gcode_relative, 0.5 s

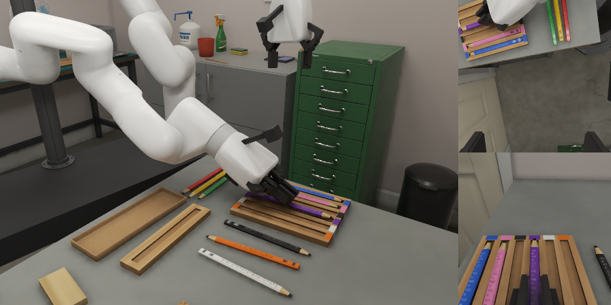R 557 202 44, 85 22 -47, 25 -97 0, 11. L 400 405 246, 13 -14 -98, -99 -1 -13, 89. Camera 929 -317 432, -64 63 -43, 70 71 0

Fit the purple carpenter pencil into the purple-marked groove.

T1 G91 G1 X-0.1 Y0.1 Z-5.4 A-0.3 B-0.4 C0.0 S7.4
